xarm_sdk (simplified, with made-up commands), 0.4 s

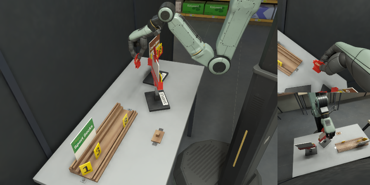R 437 284 318, 6 5 -100, 86 51 8, 0, tips 20 47 148, 30 65 150, 8 63 150, -14 52 68. Base. Camera -335 878 843, 63 -48 -62, -64 -77 -6
arm.set_servo_cartesian([437.3, 283.7, 318.5, 175.3, -0.7, 120.9])
arm.set_gripper_position(0)
arm.move_thumb(19.6, 47.0, 148.1)
arm.move_index(30.1, 64.9, 150.0)
arm.move_middle(8.4, 63.4, 149.7)
arm.move_ring(-13.8, 52.0, 67.7)
base.move(0.0, 0.0, 0.0)

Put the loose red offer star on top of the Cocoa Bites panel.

arm.set_servo_cartesian([489.2, 210.1, 366.2, 173.4, -0.3, 119.2])
arm.move_thumb(22.5, 68.8, 139.7)
arm.move_index(28.0, 54.1, 145.9)
arm.move_middle(7.1, 52.0, 143.9)
arm.move_ring(-13.8, 52.1, 67.7)
base.move(-0.1, 0.0, 0.0)
